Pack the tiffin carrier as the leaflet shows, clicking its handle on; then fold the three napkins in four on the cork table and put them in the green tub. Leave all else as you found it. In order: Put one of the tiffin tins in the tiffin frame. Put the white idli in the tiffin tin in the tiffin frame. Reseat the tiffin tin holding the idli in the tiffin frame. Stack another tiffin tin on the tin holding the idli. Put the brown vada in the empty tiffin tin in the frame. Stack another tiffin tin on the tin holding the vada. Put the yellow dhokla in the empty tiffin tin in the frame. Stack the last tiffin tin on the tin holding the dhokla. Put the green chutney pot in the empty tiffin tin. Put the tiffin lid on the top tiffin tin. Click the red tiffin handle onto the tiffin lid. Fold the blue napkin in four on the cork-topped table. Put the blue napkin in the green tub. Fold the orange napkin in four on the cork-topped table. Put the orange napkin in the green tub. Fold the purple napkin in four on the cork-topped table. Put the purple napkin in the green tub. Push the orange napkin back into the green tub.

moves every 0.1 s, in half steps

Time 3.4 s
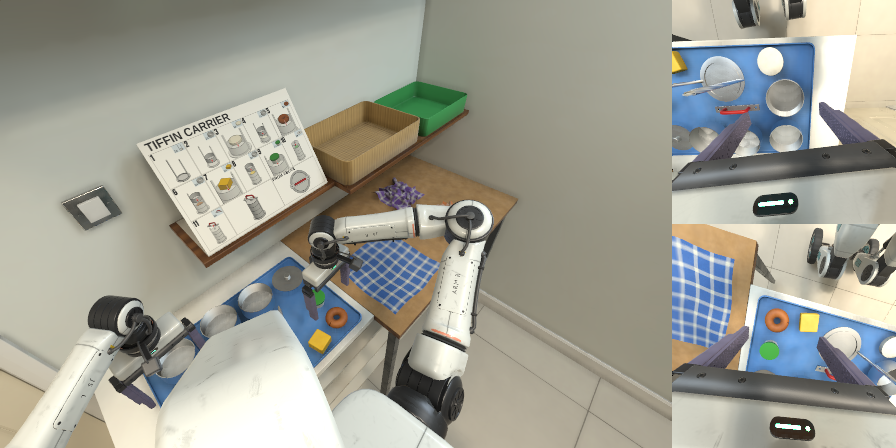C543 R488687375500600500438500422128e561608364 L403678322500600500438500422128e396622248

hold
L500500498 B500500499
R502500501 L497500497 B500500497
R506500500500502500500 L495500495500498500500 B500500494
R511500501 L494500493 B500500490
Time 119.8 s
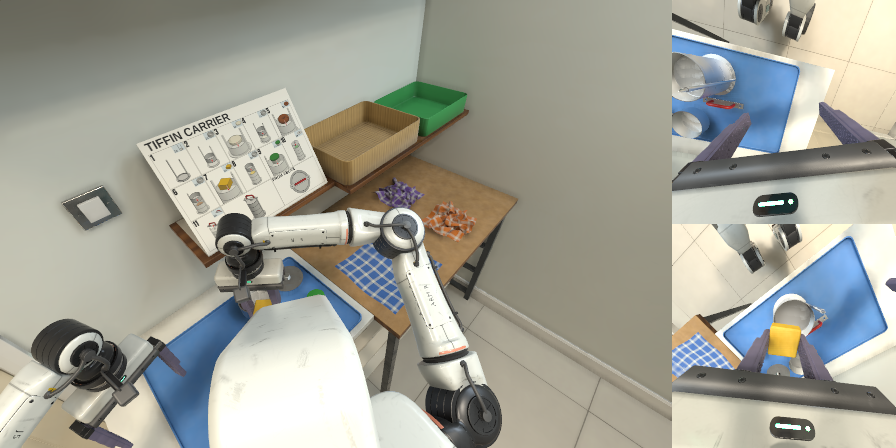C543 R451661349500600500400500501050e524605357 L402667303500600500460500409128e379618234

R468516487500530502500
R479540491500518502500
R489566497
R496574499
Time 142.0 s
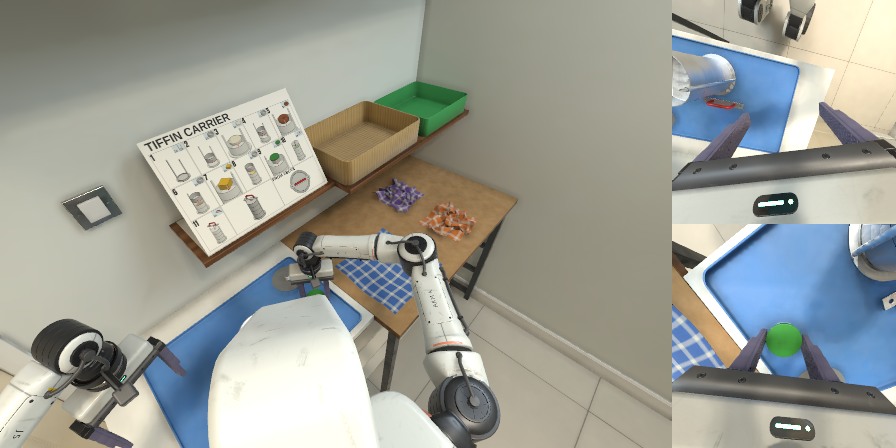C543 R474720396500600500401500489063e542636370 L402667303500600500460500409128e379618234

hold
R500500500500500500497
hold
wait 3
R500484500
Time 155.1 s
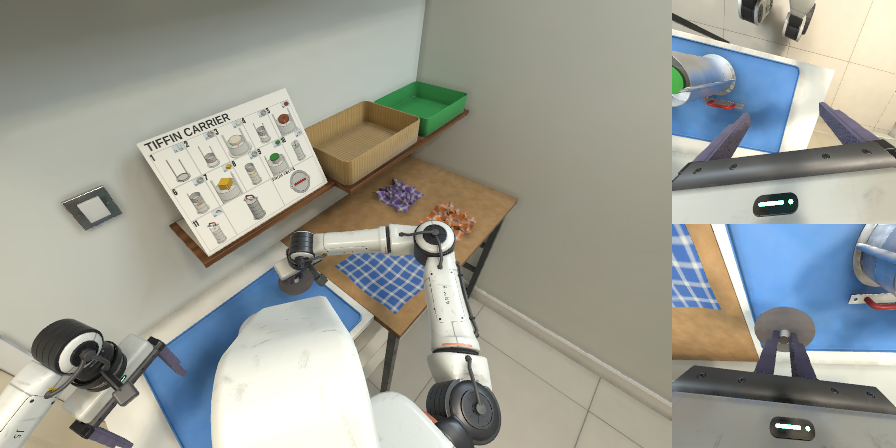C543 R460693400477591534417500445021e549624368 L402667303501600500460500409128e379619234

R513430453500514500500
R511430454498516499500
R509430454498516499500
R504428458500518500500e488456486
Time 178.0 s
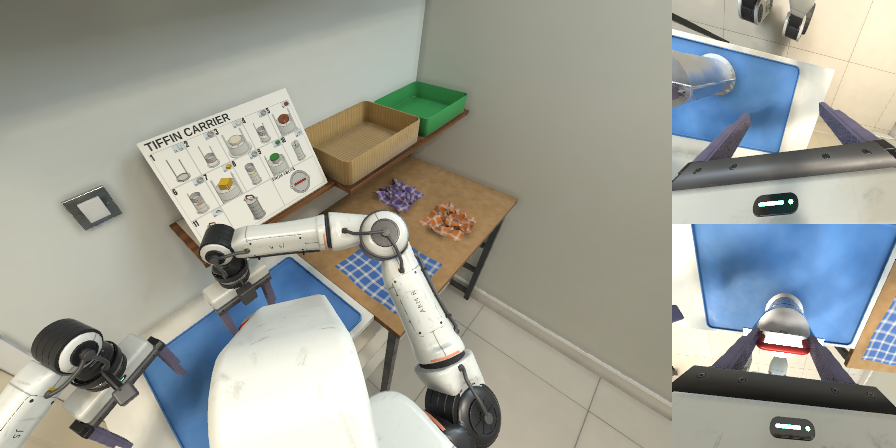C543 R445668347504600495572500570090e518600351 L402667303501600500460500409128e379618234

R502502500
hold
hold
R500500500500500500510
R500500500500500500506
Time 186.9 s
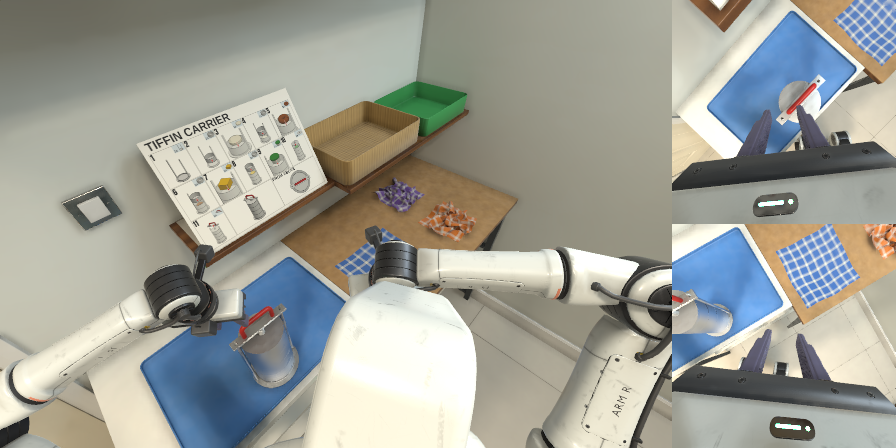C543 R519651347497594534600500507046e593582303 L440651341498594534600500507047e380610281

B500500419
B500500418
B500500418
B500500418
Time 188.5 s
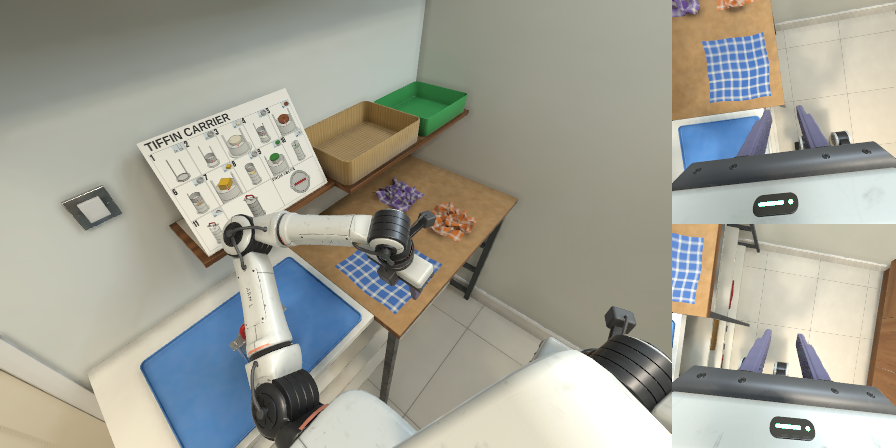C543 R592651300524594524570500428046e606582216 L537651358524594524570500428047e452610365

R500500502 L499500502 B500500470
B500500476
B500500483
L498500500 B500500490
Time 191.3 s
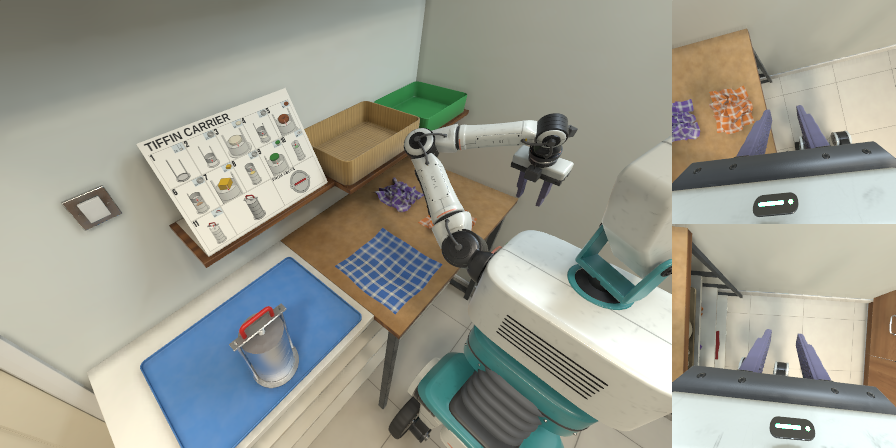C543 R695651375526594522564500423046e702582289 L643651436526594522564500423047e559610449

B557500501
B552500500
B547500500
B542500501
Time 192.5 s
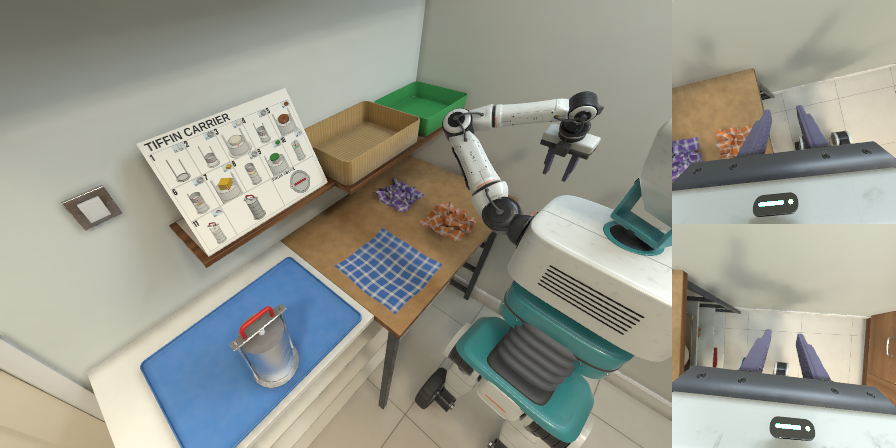C543 R726651402526594522565500424046e734582316 L674651463526594522564500424047e590610475

B502500514
B503500520
B504500526
B505500532
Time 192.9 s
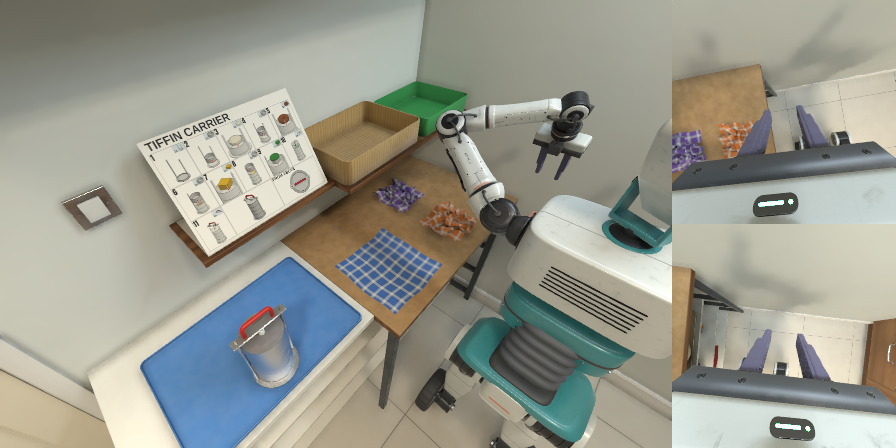C543 R723651407525594523569500428046e737582323 L668651466525594524569500428047e584610473

B505501537
R499500502 L498500500 B506501543
B507500548
B507500553
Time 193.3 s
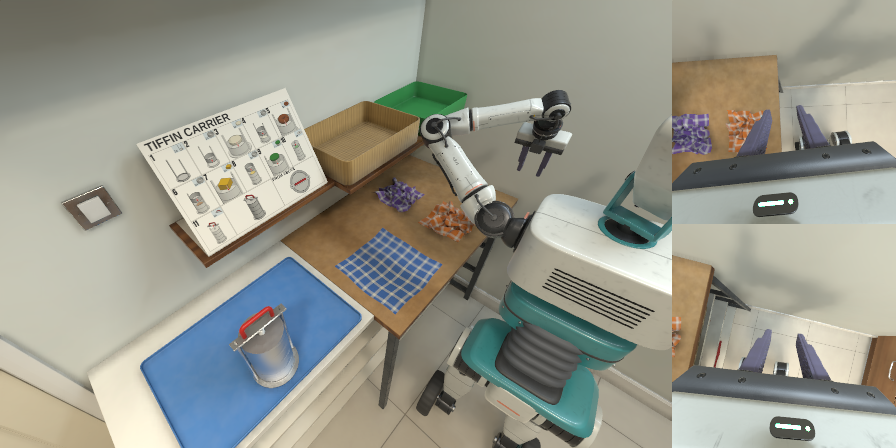C543 R717651421521594526578500437046e741582339 L655651471522594527578500437047e570611467

B508500558
B509501562
B509501566
B509501569
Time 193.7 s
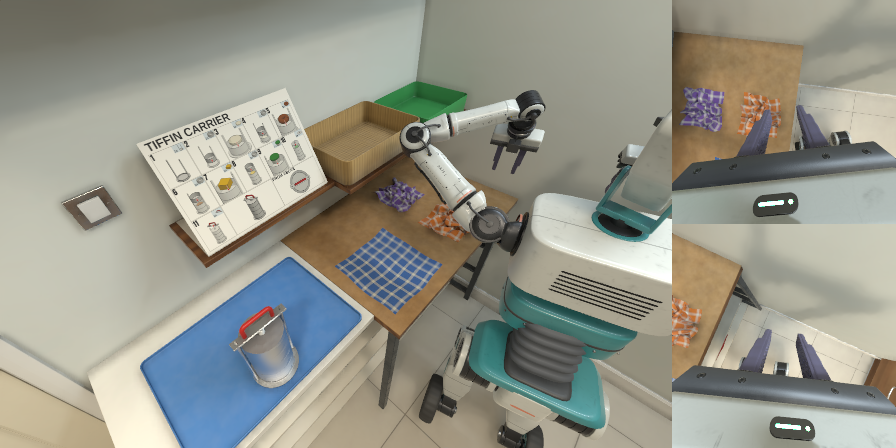C543 R705651438516594530588500453046e745582362 L634651475516594530588500453047e552611455

B510500573
B510500576
B510501578
L498500499 B511501579
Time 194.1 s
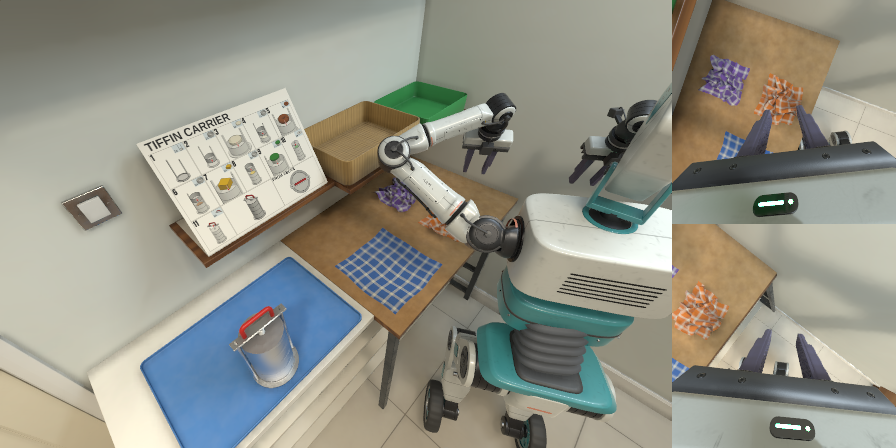C543 R687651455508594533597500475046e743582390 L609651474509594533597500475047e533611436

R498500500 B511501581
B511501582
L500500500 B511501582
B511501582
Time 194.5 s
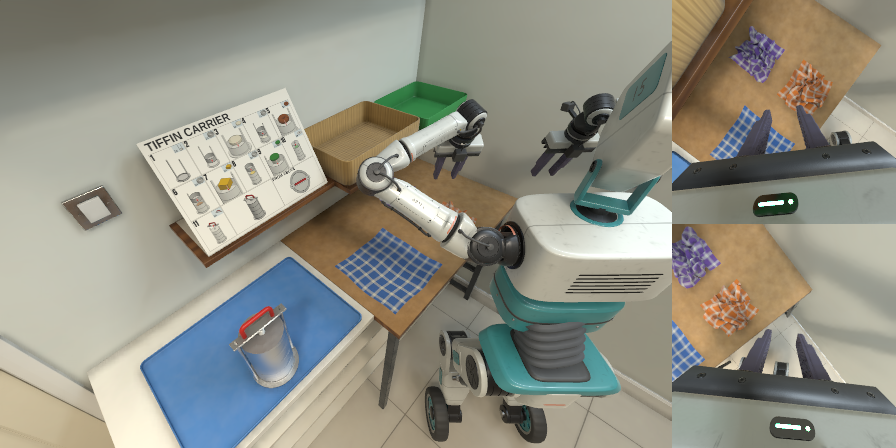C543 R662651468500594534600500500046e733582419 L582651467500594534600500500047e519611411

B511501582
B511500582
B511500580
B511501578
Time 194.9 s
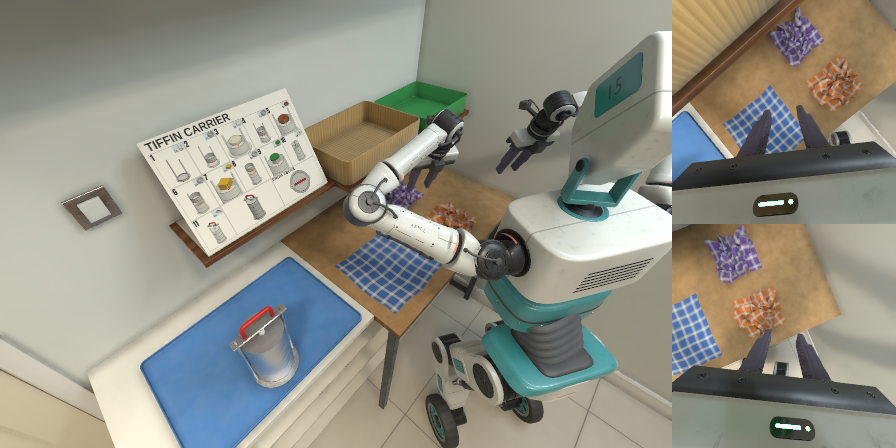C543 R636651474491594533597500526046e716582445 L558651453491594533597500526047e511611383

B511501576
B510501573
B509501570
B509500566
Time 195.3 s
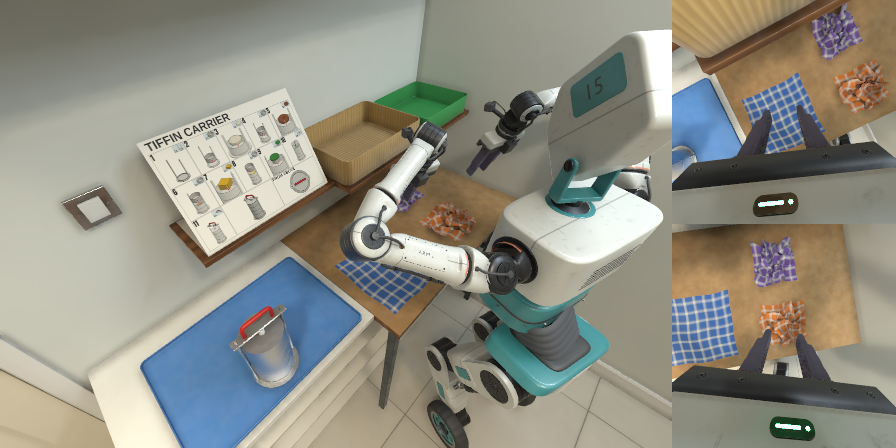C543 R611651474484594530588500547046e696582464 L540651436484594530588500547047e511611357

B509500562
B508500558
B507501554
R502500500 L500500500 B506501549
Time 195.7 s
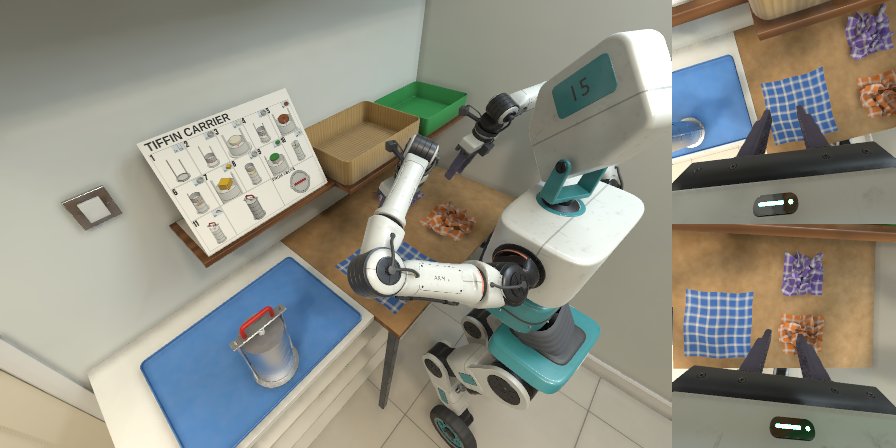C543 R591651470479594526578500562046e677582476 L529651420479594527578500562047e514611336

B506500544
L500500502 B505500538
B505500532
B504500527
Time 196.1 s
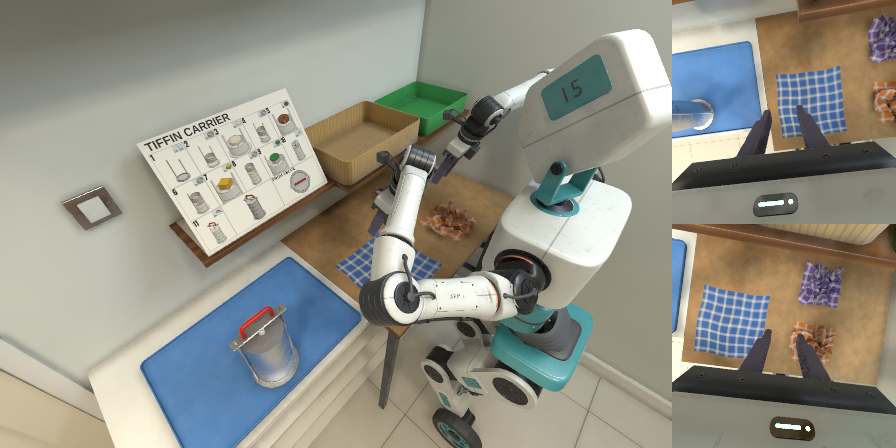C543 R579651466476594524570500571046e663582482 L523651408476594524570500571047e519611324

B503500521
L502500501 B502500515
R502500501 B501500508
L500500502
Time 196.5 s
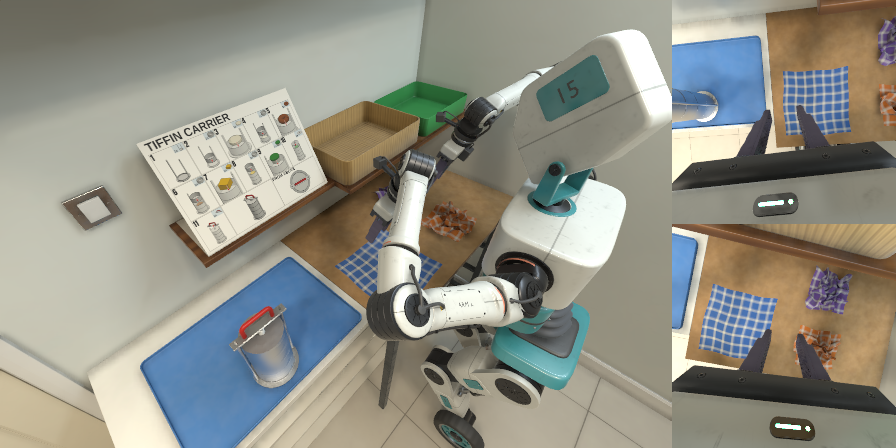C543 R575651463475594522566500575046e658582484 L522651403475594523566500575047e521611319

hold
hold
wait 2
R500502500
Re499490502 L500502500e500494498
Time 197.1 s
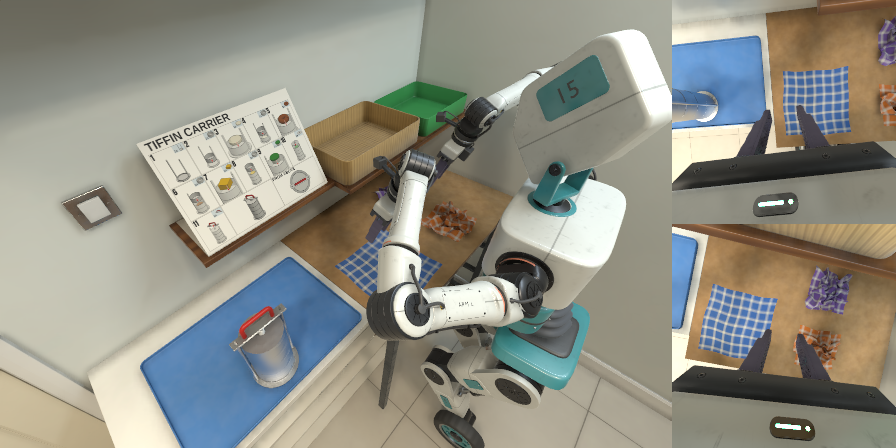C543 R575651464475594523566500575046e658582484 L522651404475594523566500575047e521610319

Re497484503 Le497488497
Re495480505 Le497486495
Re493476506 Le497484495
Re493472506 Le497480495
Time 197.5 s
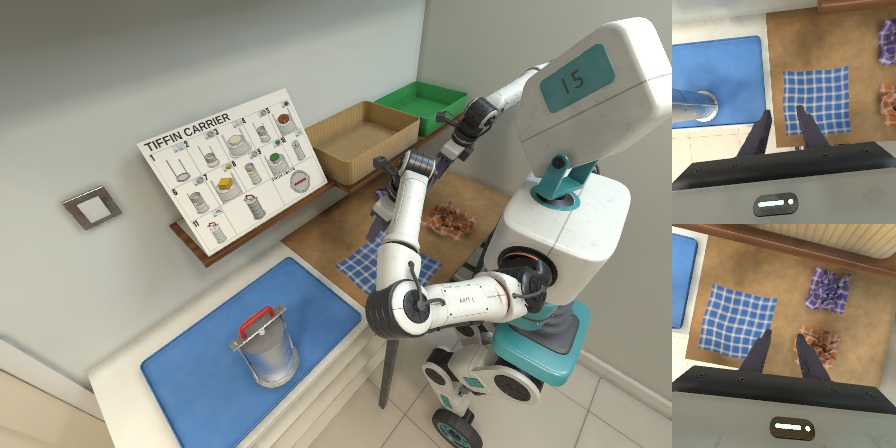C543 R575652464475594523566500575046e657578485 L522651404475594523566500575047e520607318

Re491470504 Le497478495
Re491468504 Le495478495
Re489468505 Le495476495
Re487468505 Le497476495
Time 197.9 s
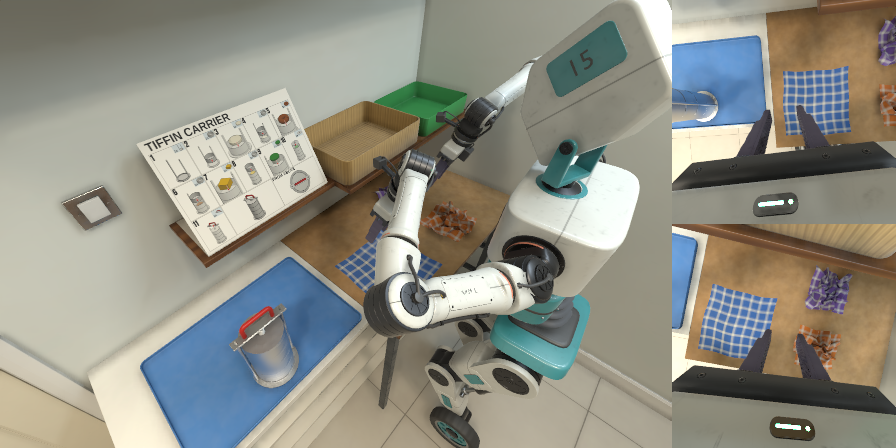C543 R575652464475594523566500575046e655571486 L522652404474594523566500575047e520602317

Re487468505 Le497474497
Re486468503 Le495474497
Re486468503 Le495476497
Re488474503 Le498480499
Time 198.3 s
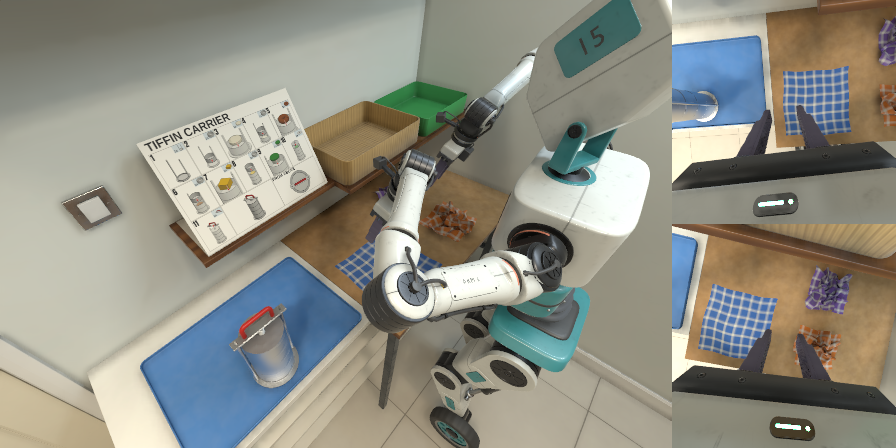C543 R575652464475594523566500575046e652564487 L522652404474594523566500575047e519596316

R500498500e490480502 L500498500e498484499
Re492484502 Le498486499
hold
hold
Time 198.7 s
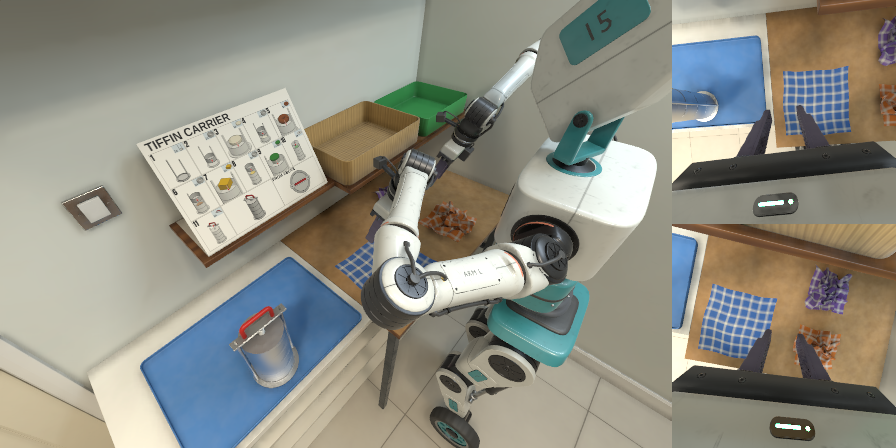C543 R575651464475594523566500575046e650560487 L522651404474594523566500575047e518593316

hold
hold
R492512502500500502500 L496512507
R484528502 L491528515502502501500
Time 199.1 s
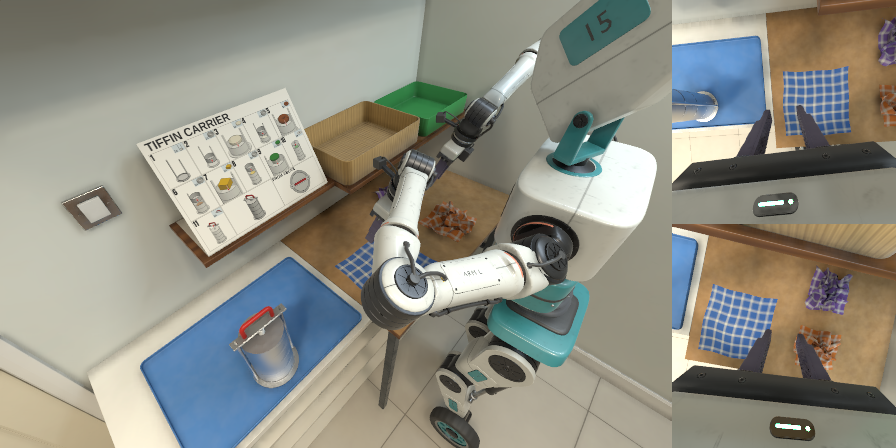C543 R574652464474594523566500575046e649561487 L521652404474594523566500575047e518594317

R474546504505502503500 L487548522503502505500
R466560504506502507500e443506485 L482562527506502507500
R462570505506502507500 L479570532506502507500
R460574506506502507500 L478574534508502506500
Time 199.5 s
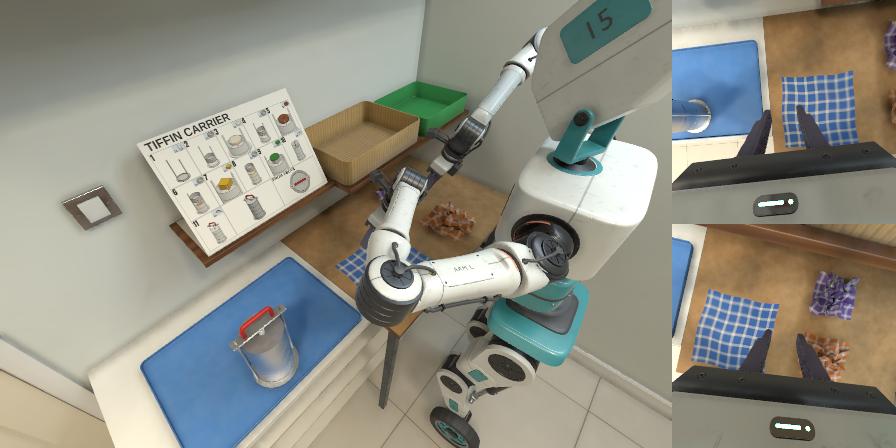C543 R567665465471592527568500574046e637563485 L518665410471592526567500574047e515597321

R460576506506502507500 L478576536508504506500
R458574506506502507500 L478574536506504507500e486520528
R460572506506502507500 L478574534506502507500
R460572506506502507500e442558498 L478574534508502506500
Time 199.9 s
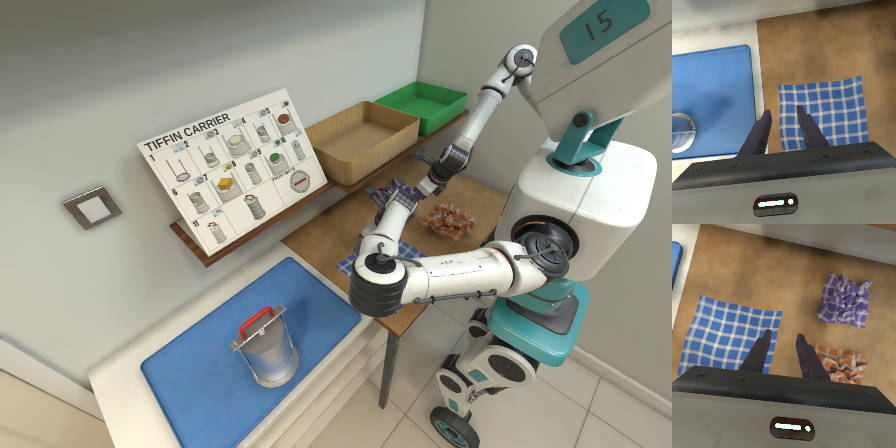C543 R558682466468589531569499573046e623572482 L513682418467589531569500572047e512603328

R458574506506504509500e447576509 L480574536508502506500
R458574506506502509500e457592519 L478574536508502506500
R459572510506502507500e468598520 L474572537508504506500
R458570515504502507500e475596515 L472570536506502507500
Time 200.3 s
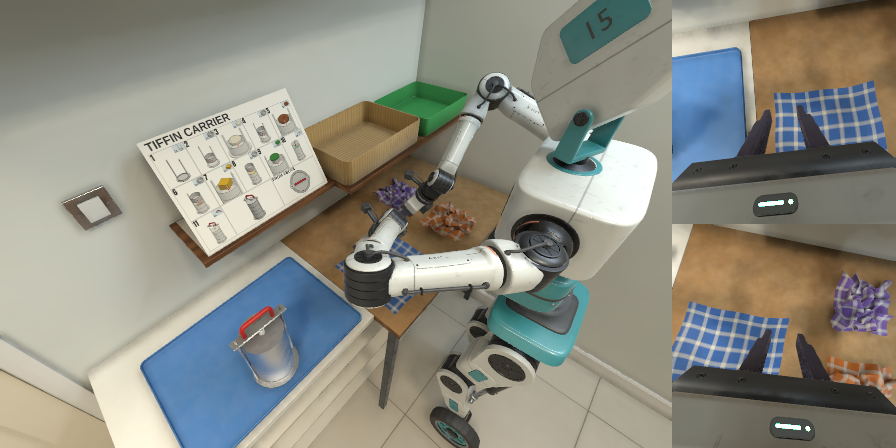C543 R549699468464586536570499571046e612592485 L508699426464586536571500571047e510611336

R455566519503502505500e488592517 L467566539
R453560528e493584512 L463560542
R454554532e498574509 L461552541
R460546531e499560504 L463544534
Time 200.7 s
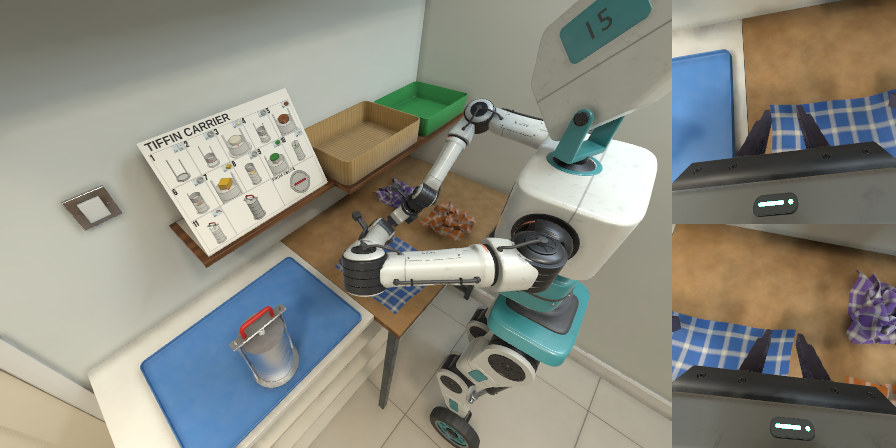C543 R539713474463585538571500570046e610611487 L500713435462585537571500571047e509618347

R471532524 L473532525
R481518515 L484518516
R491508506 L492506508
hold
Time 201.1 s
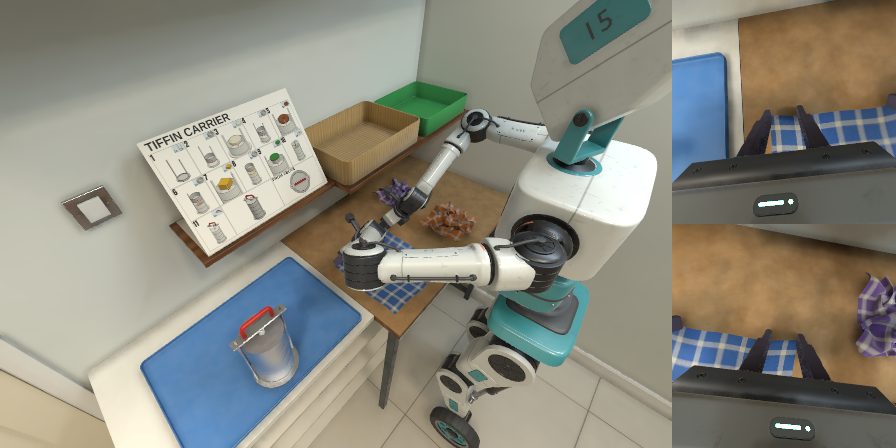C543 R534718477463585538571500570046e609616487 L495718439462585537571500571047e510621351

hold
R502502500 L502502500
R501506498 L502506500
R503510497 L502510500
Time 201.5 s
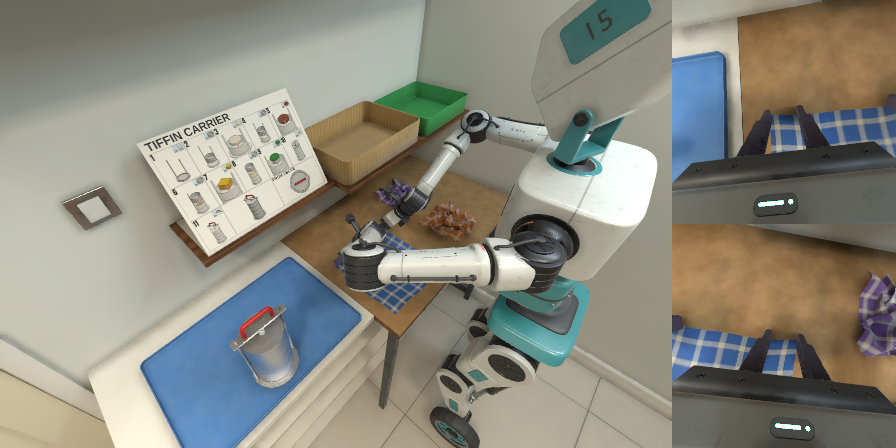C543 R535719477463585538571500570046e609617487 L496719439462585537571500571047e510622351

R503512497 L500512498
R503514497 L501514498500502500500
R503514497 L502514500
R501510498 L502510500
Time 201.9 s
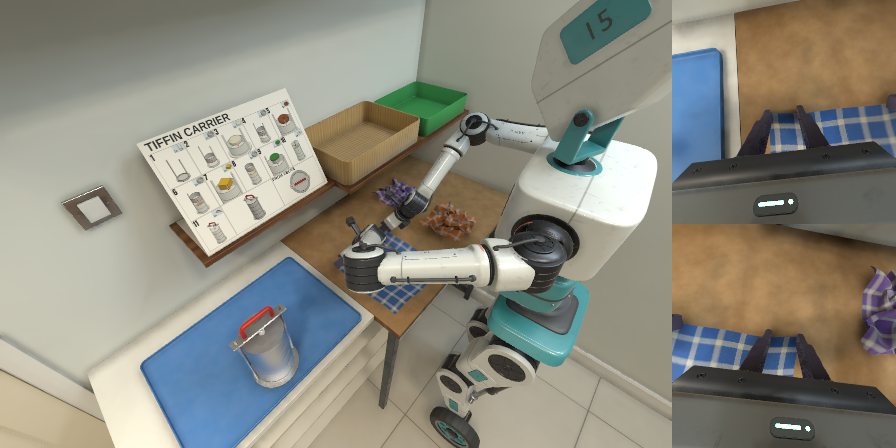C543 R535721476462585538571500570046e609619486 L496721439463585538571500570047e510623351

R501506498 L501508498500500500497
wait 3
L500508498
hold
hold
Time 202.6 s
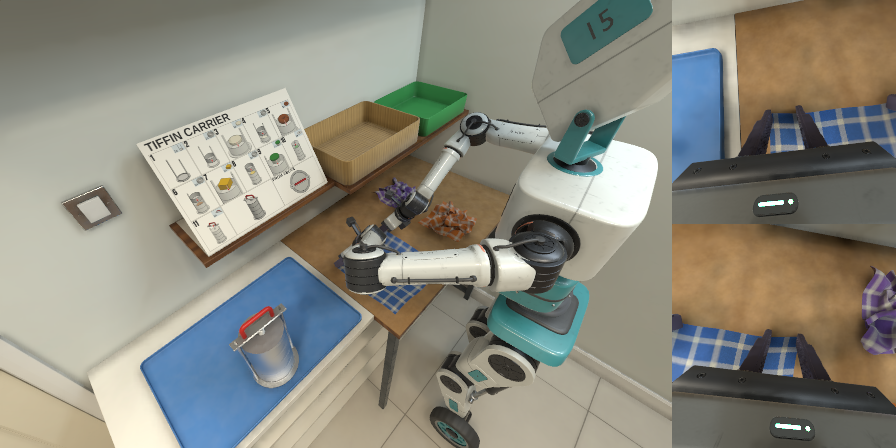C543 R535721476462584538571500570046e609619486 L496721439462584538571500570044e510624351

R501506498498500499494 L500506498500500498495
L502506500
R499504496 L502506501500498500494
R497504495 L505506503500500500494
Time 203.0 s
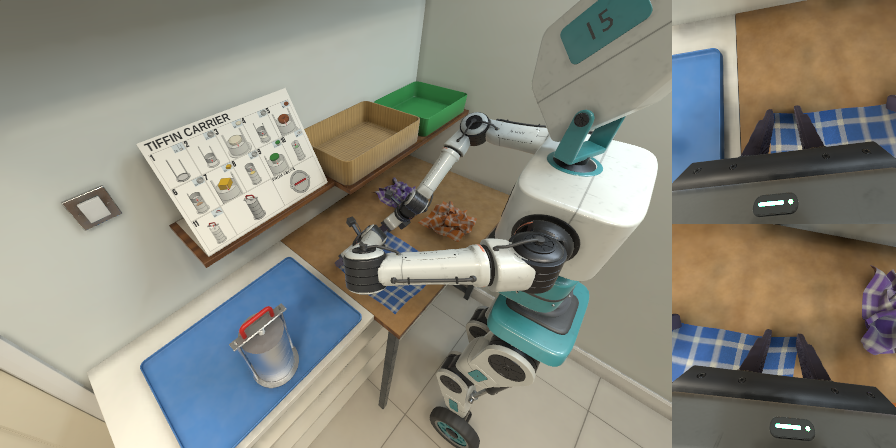C543 R535721476462585538571500570040e609619486 L496721439462584538571500571034e510624351

R496504493 L505506503500500498500
R496504493500500500494 L505506503500500498494
R496504493 L507506504
R496504493500498500494 L507504504500500498494
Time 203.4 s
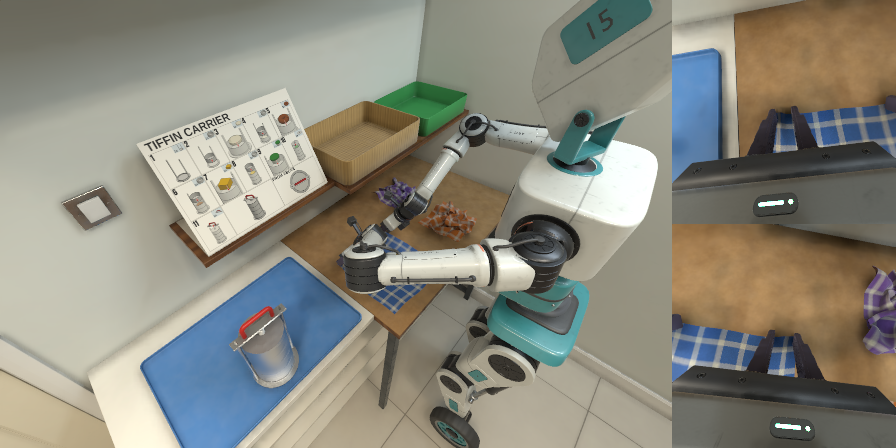C543 R534721475462584538571500570028e608619485 L497721440462584538571500570022e510624352

R496504493 L507506504
R497504495498500499494 L505506505500500498494
R494504493 L505504505
R494504493498500500494 L505504503500500500494
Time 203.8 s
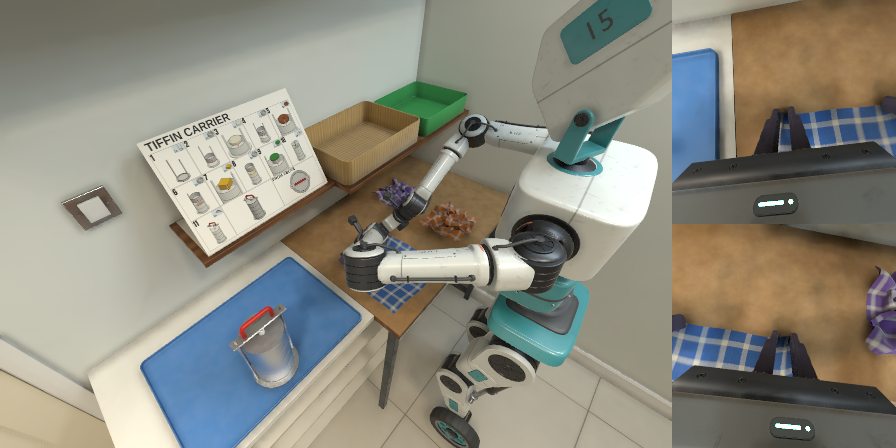C543 R533721474463585538571500570016e608620485 L498721441462584538571500571010e510624353

R497504495 L505506503
R497504495500500500494 L507506504500500498497
R494504493 L507506504
R494504493500498500497 L507506504500500498497
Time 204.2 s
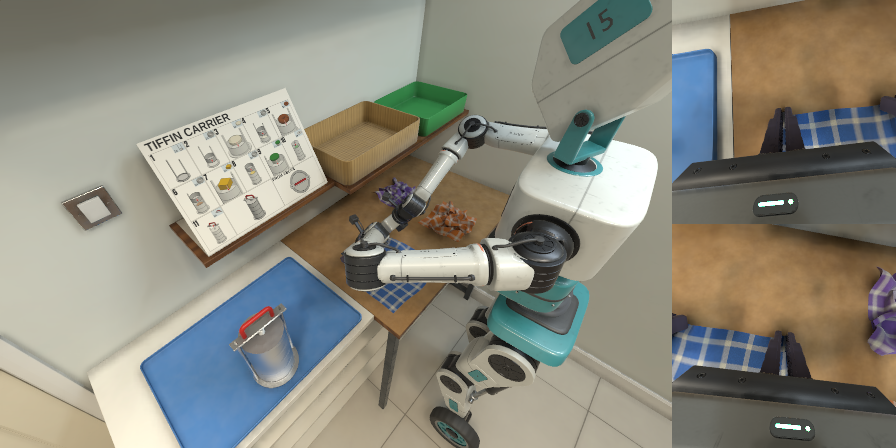C543 R533721474462584538571500570010e607620484 L499721442462584538571500571002e510625354

hold
R499504496498500499497
hold
hold
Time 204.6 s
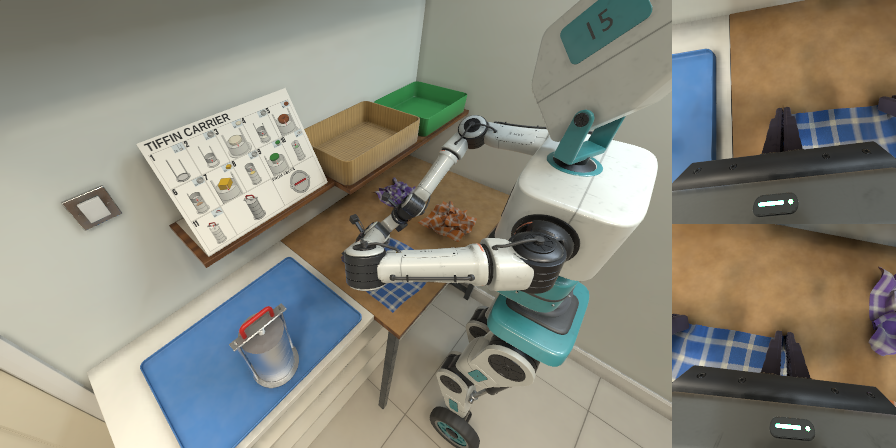C543 R532721473463585538571500570009e607620484 L499721442462584538571500571002e511625354

hold
R500496494 L506496499
R504486493 L507488496e498482500
R506472492 L507472494e497474497
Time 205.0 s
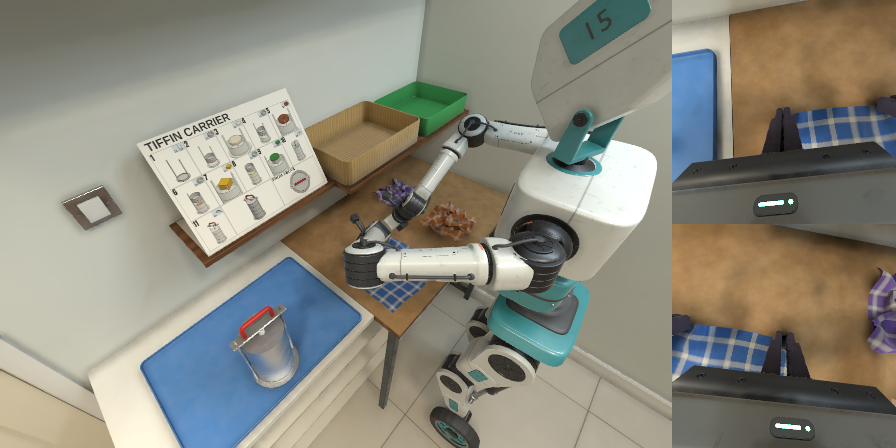C543 R533719472463585537571500570009e607619484 L500719441463585538571499571002e510623354

R508462492 L508460492498500499500e497476486
R510456489498500499500 L509456487e497478480
R513458486 L513458484498500499500e497476480
R516460484500500498500 L516460482e498474482
